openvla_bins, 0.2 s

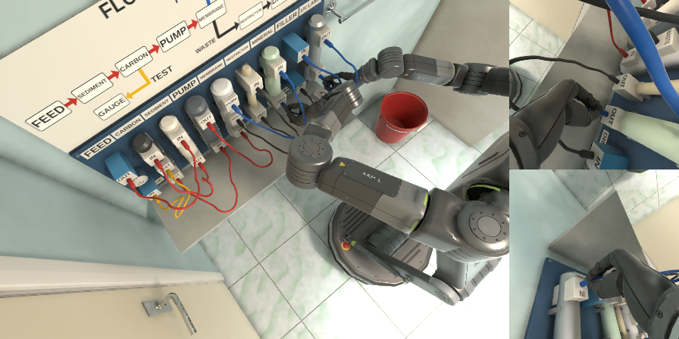R 264 -322 991, -80 -37 47, 6 74 68, 0, tips 13 41 123, 24 49 125, 6 55 126, -10 41 64, -21 39 57. L 122 -214 963, -54 -48 69, 28 -88 -39, 0, tips 13 -44 123, 24 -51 126, 6 -54 127, -9 -40 64, -21 -40 57. Base. Camera 972, -11 -36 -92

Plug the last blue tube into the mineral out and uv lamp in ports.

132 135 125 128 128 128 0 128 128 128 128 128 128 128 128 128 128 128 128 128 128 128 133 133 126 128 128 128 0 128 128 128 128 128 128 128 128 128 128 128 128 128 128 128 128 128 128
